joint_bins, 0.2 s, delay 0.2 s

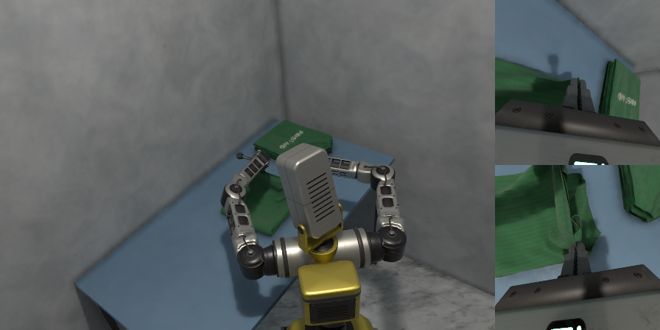R joints 94 16 -93 78 -104 62 -165, 592 17 126, 46 27 -84, 73 -65 19, 3. L joints 97 13 -112 45 -112 54 -76, 744 195 126, 69 23 -69, 66 -60 46, 4. Torso joints 331. Base. Camera -882 152 1404, 79 3 -61, -6 -99 -13

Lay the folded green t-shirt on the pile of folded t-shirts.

120 128 123 125 119 119 129 3 117 120 129 110 129 119 123 6 128 128 128 128
